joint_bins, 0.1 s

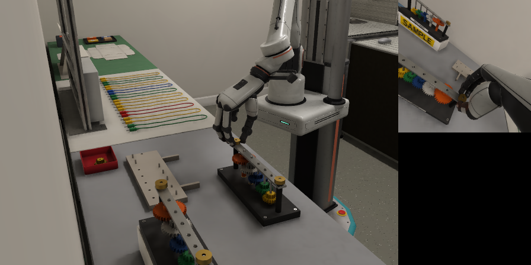R joints -35 9 117 -64 46 78, 571 237 923, 4 -1 -100, 96 -29 4, 18, tips 22 46 176, 33 85 178, 9 86 177, -14 57 90, -30 56 82. Torso joints 459. Base. Camera 1369 1073 1452, -56 -72 -40, -78 63 -3

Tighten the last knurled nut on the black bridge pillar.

128 128 127 129 129 126 6 127 123 130 128 130 129 129 131 129 128 128 127 128 128 127 128 128 128 128
